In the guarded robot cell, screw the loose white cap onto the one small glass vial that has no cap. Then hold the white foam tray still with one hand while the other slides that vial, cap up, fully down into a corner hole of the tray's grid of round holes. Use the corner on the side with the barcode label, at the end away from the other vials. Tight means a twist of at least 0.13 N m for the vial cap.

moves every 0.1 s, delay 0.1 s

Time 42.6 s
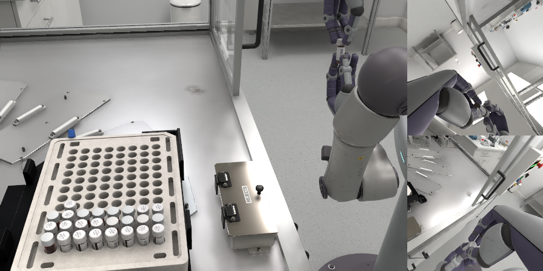C534 R569579457502597475461524589010t516536636i523562638m505563637r488558634 L571591453491406533507467406001t516458636i524436638m506446638r488445634

R501500499501513496500
R501500500501508497500
R501501500500507497500
R500501500500508497500
R500500499500507498500
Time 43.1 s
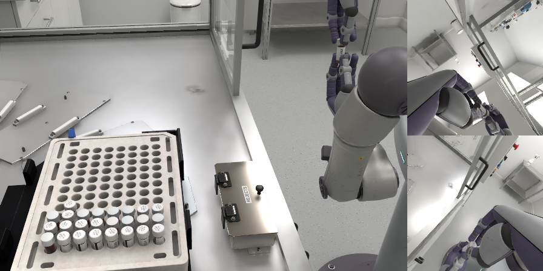C534 R569580457503597476489524596010t516536636i523562638m506563637r488558634 L571591453491406533507467406001t516458636i524436638m505446638r488445634

R500500499500504499500
hold
hold
R500500500500500499500t501508498i500495498m500496498
Rt499500500i500501500m500501500
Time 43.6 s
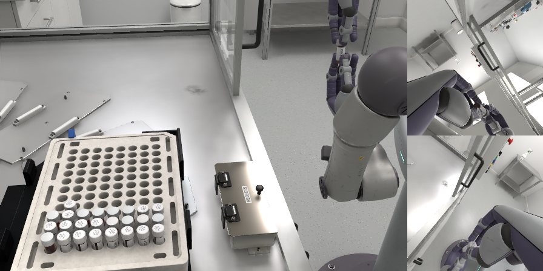C534 R569580457503597476497524597010t516536636i523562638m505563637r488558634 L571591453491406533507467406001t516458636i524436638m505446638r488445634

Rt500499500r500501500
Rt500498500i500501500m500502500r500502500
Rt500498500i500501500m500502500r500503500
Rt500497500i500502500m500502500r500504500
Rt500495500i501509500m500508500r499511500
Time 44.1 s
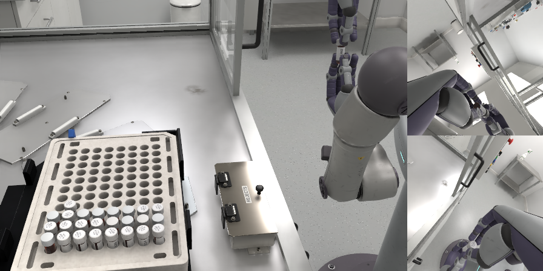C534 R569579457503597476497524597015t516534637i524565638m506565638r487559634 L571591453491406533507467406001t516458636i524436638m506446638r488445634

Rt501497500i501510499m500509500r499509499
Rm500507500r499508499
Ri500502500m500501500r499506500
R500500500500497501500i500499500
R500500500500491503500
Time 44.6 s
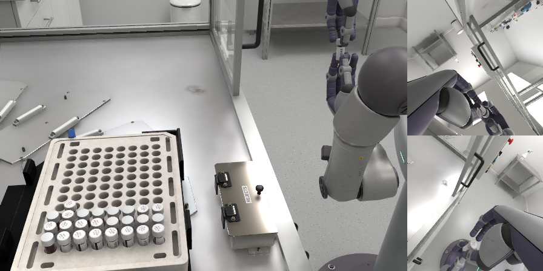C534 R569580457503597476497524597028t517530637i525575637m505574638r486571633 L571591453491406533507466406001t516458636i524436638m506446638r488445634

R500500499499481505500
R500500499499471507500
R501499499499464509500
R501499499498460510500
R501499499498459510500
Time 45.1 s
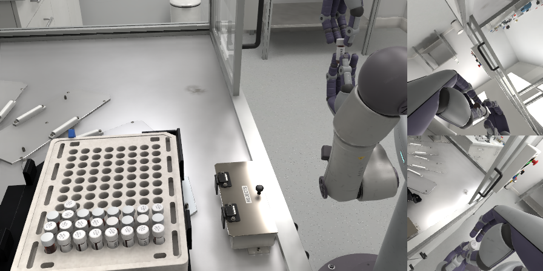C534 R569580456504597476455523586027t517530637i524573638m505573638r486573634 L571591453491406533507466406001t516458636i524436638m505446638r488445634

R501499499498459511500
R501499500498459511500
R501499500498458511500
R500499500498458511500
R500499501498459511500
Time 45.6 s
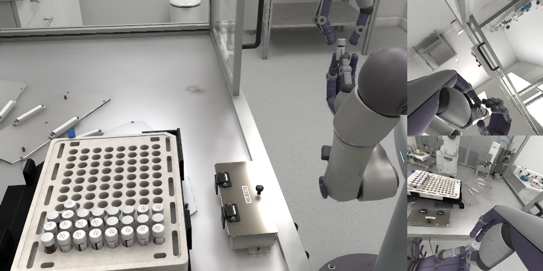C534 R570580456504597476407513535027t517530637i524573638m506573638r486574634 L571591453491406533507466406001t516458636i524436638m506446638r488445634

R500500501498462510500
R500500501498466509500
R500499501499471507500
R499499501499472507500
R499500501499473507500
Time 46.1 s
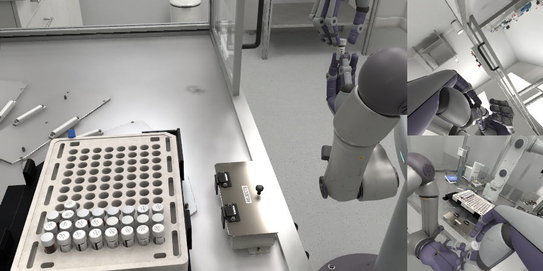C534 R570580456504597476408494460027t517530637i524573638m506573638r486574634 L571591453491406533507466406001t516458636i524436638m506446638r488445634

R499501501499473507500
R500501501499471507500
R500500501500469508500
R500500500499466509500
R500501500499462509500
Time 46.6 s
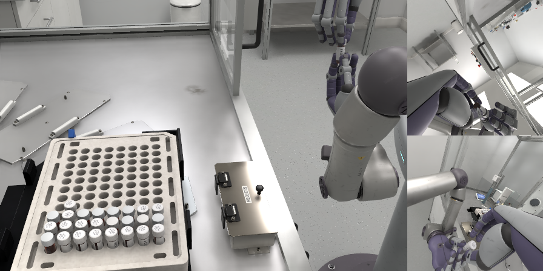C534 R570580456503597476443482420027t517530637i524573638m506573638r486574634 L571591453491406533507466406001t516458636i524436638m505446638r488445634

R500501500499459509500
R500501500499458510500
R500501501499459510500
R500501501499459509500
R500502501499462508500
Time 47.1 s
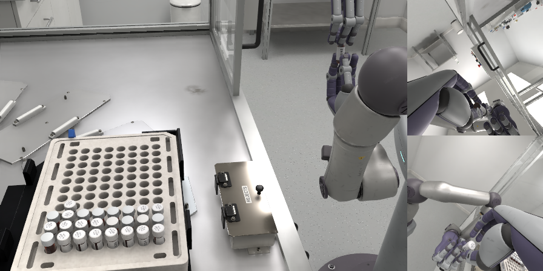C534 R570579456502597475517475405027t517530637i524573638m505573638r486574634 L571591453491406533507466406001t516458636i524436638m506446638r488445634

R500502500500471506500
R500502500500482504500
R500501500500491502500
hold
hold
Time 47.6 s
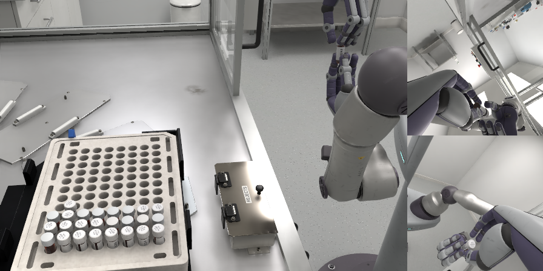C534 R570580456503597475560478423027t517530637i524573638m505573638r486574634 L571591453491406533507466406001t516458636i524436638m505446638r488445634

hold
R500502501501500499500t500505500i500496500m500495500r500495500
R500503502
Rm500495500r500495500
R500501501t500504500i500496500m500495500r500495500
Rt500504500m500495500r500495500
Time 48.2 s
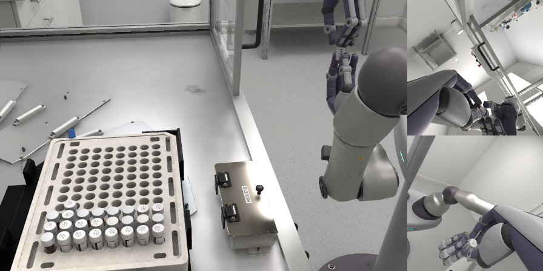C534 R570580457504597476560478423018t517534637i524570638m506568638r487569634 L571591453491406533507466406001t516458636i524436638m506446638r488445634

Ri500496500m500495500r500495500
Rt499500500i500501500m500499500r500496500
Rt501512496i500494498m500497498
Rt502524490i499487495m500493496
Rt504532486i499482493m500490495
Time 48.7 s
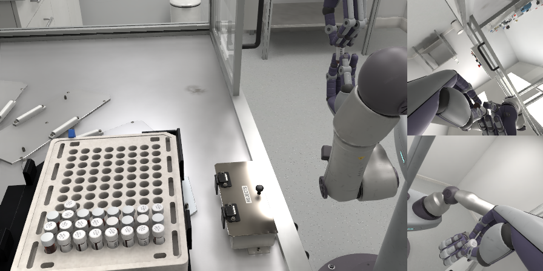C534 R570580457504597476560478423013t517537637i524568638m506565638r487562634 L571591453491406533507466406001t516458636i524436638m506446638r488445634

R500500500500501500500t503529487i499482493m500490495
R500500500500509498500i498481493m500489495r500499500
R500500500501518495500
R500499500501525494500
R500499500501529493500
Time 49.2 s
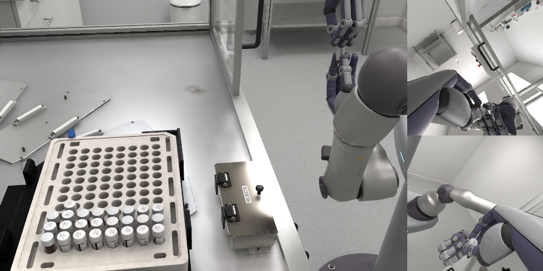C534 R570581457504597476548477415009t517540636i524567638m506565638r487561634 L571591453491406533507466406001t516458636i524436638m506446638r488445634

R501499501500530493500
R501500501501530493500
R501500501501530493500
R500499500501531493500
R501499500501531492500
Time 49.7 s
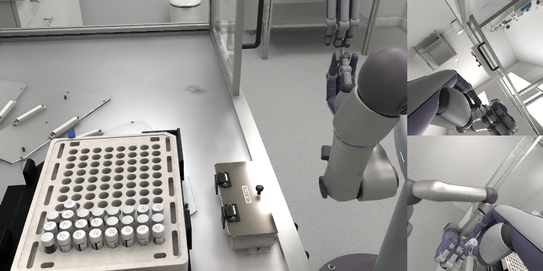C534 R570581457505597475492476403009t516540635i524567638m506565638r487561634 L571591453491406533507466406001t517458636i524436638m505446638r488445634

R501499500501530493500
R500499500501530493500
R501499500501530493500
R501499500501528493500 Lt506475490
R501499499501527493500
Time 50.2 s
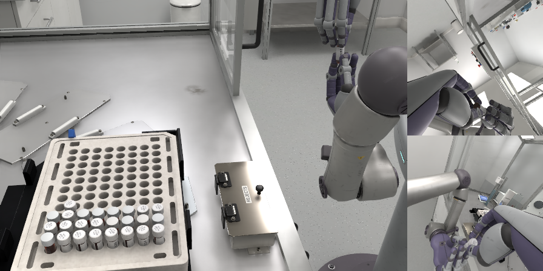C534 R570581457505597475437483424009t516540635i524567638m505565638r487561634 L571591453491406533507466406001t517458636i524436638m506446638r488445634

R500499499501527493500
R501499499501526494500t505527488i498480492m500488494
R501499498501525494500
R500499499501523495500
R499500500501519496500
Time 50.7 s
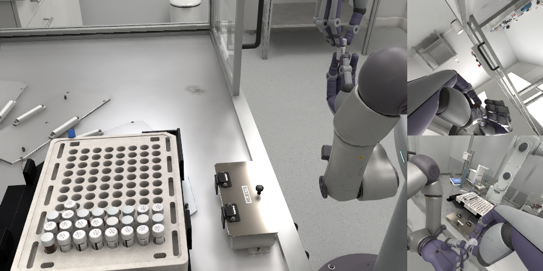C534 R571581457505597474407495463009t517540636i524567638m506565638r487561634 L571591453491406533507467406001t516459636i524436638m505446638r488445634

R500499500501510498500
hold
hold
R500500500500507498500
R500500500500514496500
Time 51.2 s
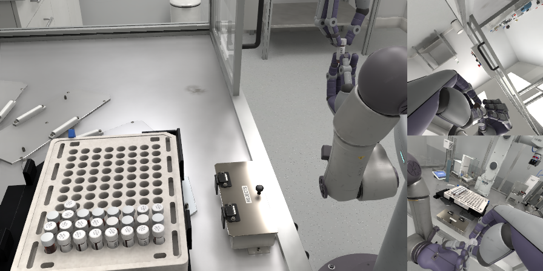C534 R571581457503597475402498480009t516540635i524567638m505565638r487561634 L571591453491406533507467406001t516459636i524436638m505446638r488445634

R500500499501518495500
R499500500501520494500
R499499499501521494500
R500500500501522494500 Lt504475490m500506495
R500500499501519495500
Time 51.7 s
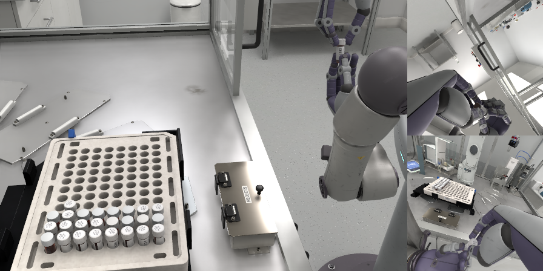C534 R570581457504597474401507513009t515540635i524567638m506565638r487561634 L571591453491406533507467406002t519459637i524436638m505446637r488445634

R500500500501515496500 Lt502474489
R500500500501509498500 Lm500501499
Rt507527489m500487494
Lt500473489
hold
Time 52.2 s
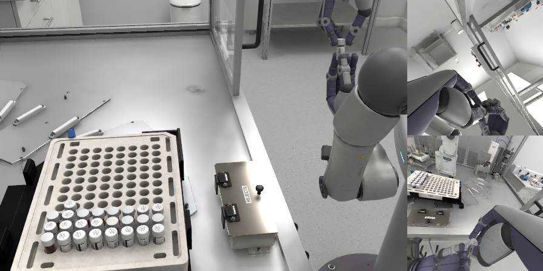C534 R570581456503597475407512535009t516540635i524567638m505565638r487561634 L571591453491406533507467406000t520460637i523437638m505449634r488445634

R500500500500501499500
R500500500500507498500 Lt499474489m500500501
R499500500500513497500
R499499499501518495500
R499500499501521494500
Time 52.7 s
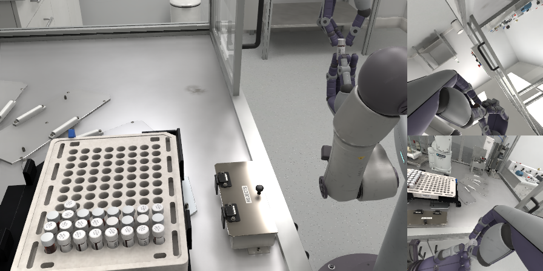C534 R570581456503597474411515544009t516539636i524566638m506564638r487561634 L571591453491406533507467406000t520459637i523437638m505449635r488445634

R500500499501523494500
R500500500501523494500t509529487 Lt498473489m500499500
R500500500501519495500
R499500500501516496500
Lt497474489m500498501
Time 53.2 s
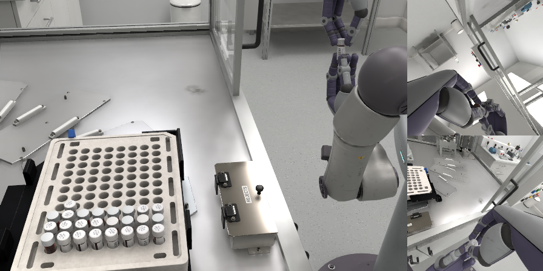C534 R570581456503597475437522575009t514539636i524565637m505565638r487561634 L571591453491406533507467406000t520459637i523437638m506449635r488445634

R500500500500503499500
Rt512528488i499484493m500486493
Lt496474489
R500500500500499500500t512526490i499485494m500488494 Lt495477490i498525488m500496502
R500500500500490502500t512521492i499488495m500489494 Lt494480492i498521491m500495503
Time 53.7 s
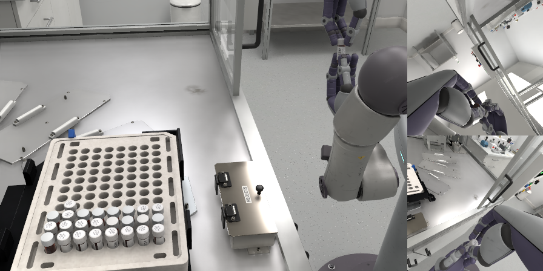C534 R570581456503597475444523579009t514539636i524564637m505565638r487561634 L571591453491406533507466406000t520459637i523437638m505449635r488445634

R500500500499481505500t511518494i499490496m500490495 Lt494483493i498519492m500494503
R501499500499473507500t511516495i499491497 Lt495485494i499517493m500494503
R501499500499468508500t508514495i499492497m500492496 Lt495487495i499516494
R501500500499467509500t506514495 Lt495488496i499515494
R501500500498468509500t504513496i499492497m500494497 Lt495489496
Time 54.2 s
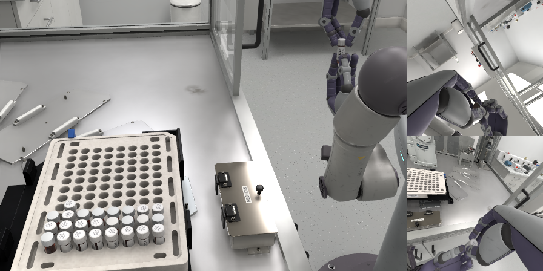C534 R570581456504597475415517551010t519538637i524566637m506563637r487561634 L571591453491406533507466406001t518459636i524436639m505447636r488445634

R501499501498471508500t502512496 Lt496490497i499514495
R500499501499477506500i499492497m500495498
R500500500499487503500t501511496m500496498 Lt498491497
Rt501511497 Lt499491497i499513495
Rt500509498i499493498m500497499
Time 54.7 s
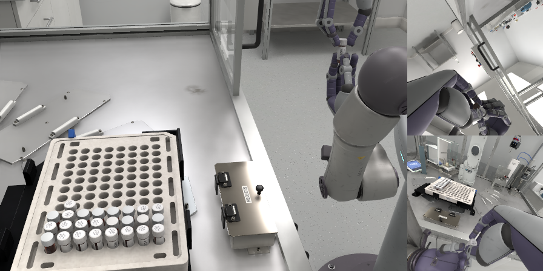C534 R571581457504597475400506506010t520538636i524566637m506563637r487561634 L571591453491406533507467406002t515459637i524436639m505445637r488445634

Rt499507498i499495498m500498499
Rt500506498i500496499m500499499
Rt500502499i500499499m500499499 Lt500491497
Rt501500500i500501500m500500499r500501500
Rt501499500i500501500m500501500r500502500
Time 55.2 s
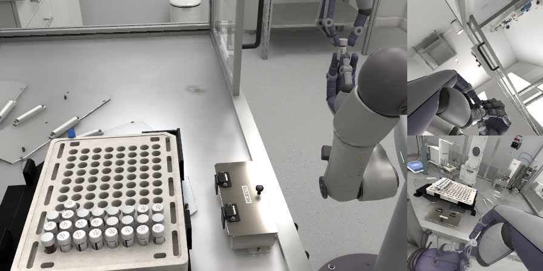C534 R571581456504597475400506506012t519537637i524567637m506563637r487561634 L571591453491406533507467406002t515459636i524436638m505445637r488445634

Rt501498500i500502500m500502500r500503500
Rt500498500i500502500m500502500r500503500
Rt500495500i500505500m500507500r499506500
Rt498496500m500508501r499509500
Ri500502501r499508500
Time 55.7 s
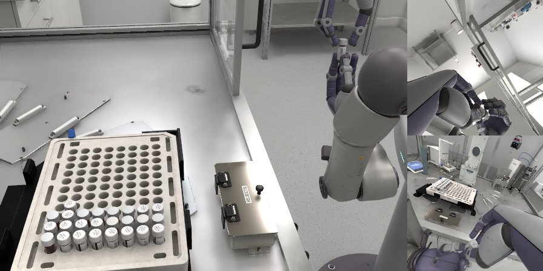C534 R571581456504597475400506506021t519533637i524571637m506568637r487567634 L571591453491406533507466406002t515459636i523436638m506445637r488445634

Rt498498500
R500500500501499501500t498499500
R500500499504498502500
R501499498508495503500
R501499497514491505500
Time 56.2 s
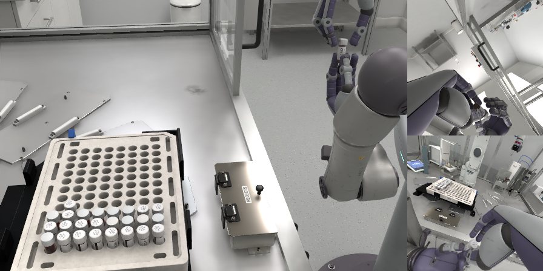C534 R571581456503598479400504504026t517530637i524572638m505573638r486573634 L571591453491406533507466406002t515459636i523436638m505445637r488445634

R501500497521488508500
R502500496524486511500
R503500495525485514500 Lt501491497
R503501496524485516500
R503502496523486517500
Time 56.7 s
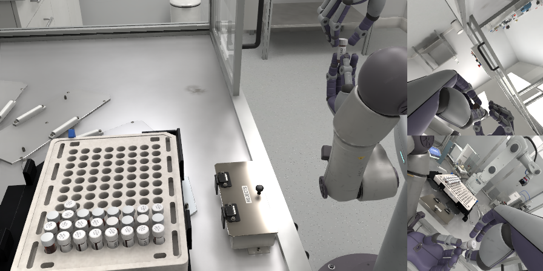C534 R571580456484597518403488477026t517530637i524572638m506573638r486573634 L571591453491406533507466406002t516459636i524436638m505445637r488445634

R504503497523486519500
R505503498521487521500
R504503499519488521500
R503503498516489519500
R503503498512491515500
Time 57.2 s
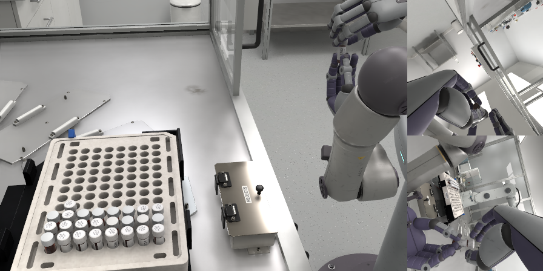C534 R571580456444570544421470447026t517530637i524572638m505573638r486573634 L571591453491406533507466406002t516459636i524436638m506445637r488445634

R502501499507495510500
R501501500503497505500
hold
R500500500500500500500
hold
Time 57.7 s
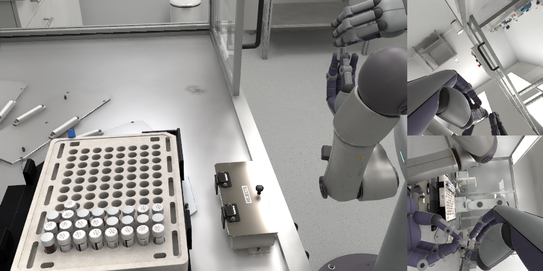C534 R571580456432558545430465438026t517530637i524572638m506573638r486573634 L571591453491406533507466406002t516459636i524436638m505445637r488445634

Rt500503500i500496500m500498500r500497500
R500499501501500501500t500505500i499494500m500495500r500495500
Ri499494500r500495500
R500499501501501501500t500504500i499494500m500495500r500494500
Rt500501500i500498499m500495500r500495500 Lt502491497
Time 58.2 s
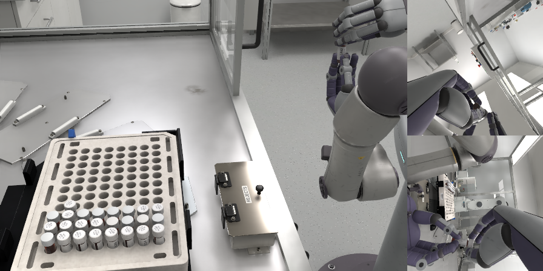C534 R571580456431557546430465438017t517534637i524567639m506569638r487568634 L571591453491406533507466406002t516459636i524436638m505445637r488445634

Rt500499500i500499499m500495500r500495500
Rm500495500r500494500
Rm500495500r500495500
Rm500495500r500494500
Rm500495500
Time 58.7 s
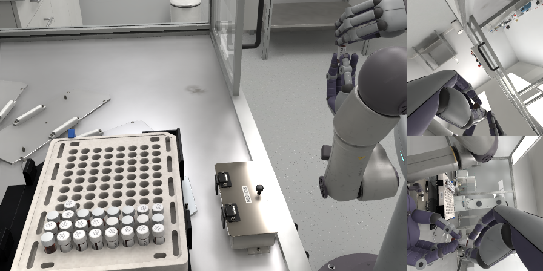C534 R571580456432556547429465438014t517533637i524567638m505561638r487560634 L571591453491406533507466406002t517460636i524436638m505446637r488445634

Rt500502500m500501500r500499500
Rt500509498i500496499m500500499
Rt501515496i499492497m500499498
Rt501517495i499490497m500496498
Ri499489496
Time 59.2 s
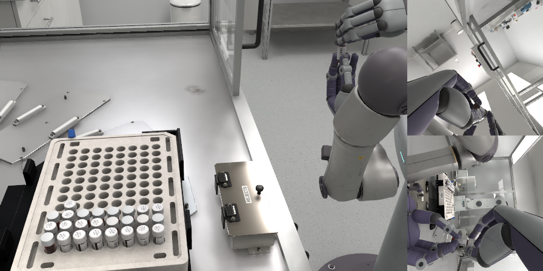C534 R571580456432556547429465438009t516537636i524567638m505558636r488558634 L571591453491406533507466406002t517460636i524436638m506446637r488445634

Ri499487496m500497499r500499500
Rt502513496
Ri499486496
Rm500499500r500499500
hold
Rt503515495i499486495 Lt500493498i499510497m500498501
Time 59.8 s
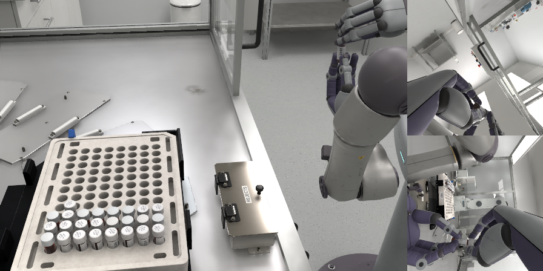C534 R571580456432556547429465438006t516538636i524567639m506554635r488557634 L571591453491406533507466406002t517459636i524436638m505446637r488445634

Lt500498499i500503499m500499500
Lt500501500i500499500r500499500
Lt500502500i500499500m500498500r500498500
Lt500502500i500499499m500497500r500497500
Lt500503500i500499499m500496500r500497500
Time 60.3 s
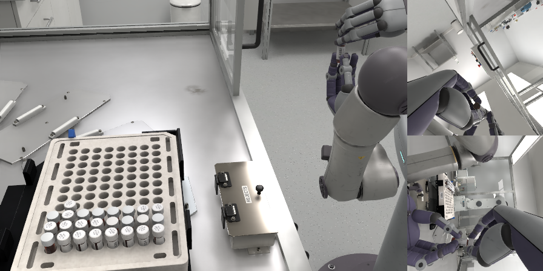C534 R571580456432556547429465438006t516538636i524567639m505554635r488557634 L571591453491406533507466406005t517461636i524433639m505445636r488444634

Lt500506500i500496499m500491501r499493500
Lt500511500i501491499m500480502r499488500
Li501491499m500480501r498482500
Rt503511497i499487496 Lt500505500i501495499r499487500
Rt504511497 Li500501500m500497500
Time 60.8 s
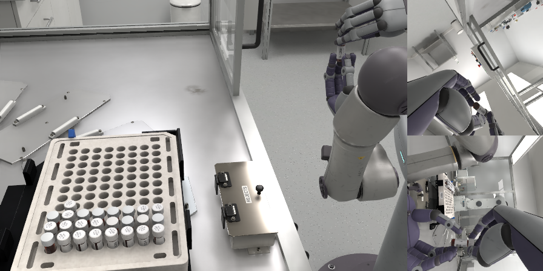C534 R571580456432556547429465438005t515539636i524567639m506554635r488557634 L571591453491406533507466406031t517472636i525424638m505425638r486428634

Lm500502500
hold
R500498501 L500501500
R499494502 L500503499
R498489502 L498506496499499501500
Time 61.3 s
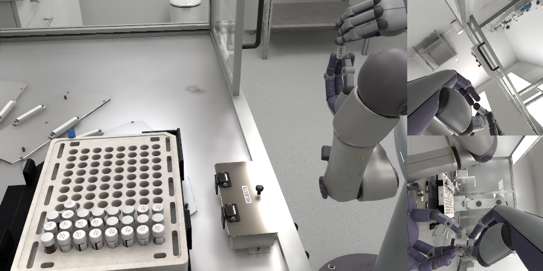C534 R571579456432556547429465438006t516538636i524566639m506554635r488557634 L571591453491406533507466406030t517472636i525426638m506425637r486424634

R495487502500499500500 L496508493498498504500
R486490500500498500500 L490509487495497509500
R474496496500498499500 L484509480491495515500
R460506490501497499500 L477508471487492521500
R451514486502495499500t504513496i499486495 L473506467485490525500
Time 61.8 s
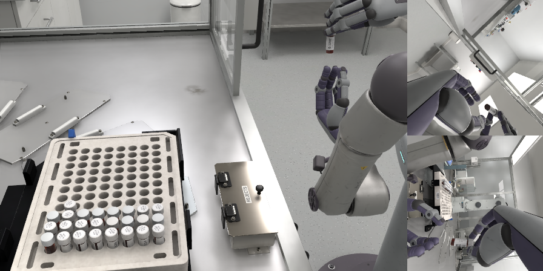C534 R563575456431557545431466437006t516538636i524566639m505554635r488557634 L566596446505410542520459411030t517472636i525426638m505425637r486424634

R445519483502494500500t504515495 L471505465484489527500
R442521483502494500500 L471504464484489527500
R441522482503494501500i499485494m500499500r500499500 L471504464483490527500
R442521482503494501500t504515496 L472504465483490527500
R442522482503495502500 L472503464483491527500
